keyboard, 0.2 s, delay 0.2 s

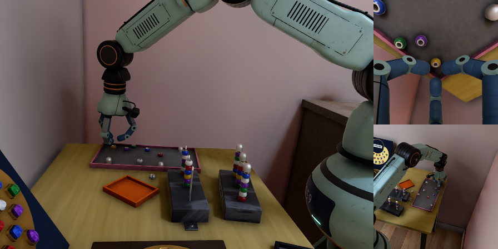R -191 299 759, -3 100 6, -94 -1 -34, 19, tips 0 -17 133, 15 9 133, -15 9 133. Base. Camera 1150, 3 29 96, 100 -9 0

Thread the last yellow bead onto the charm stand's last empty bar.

> f9 w1
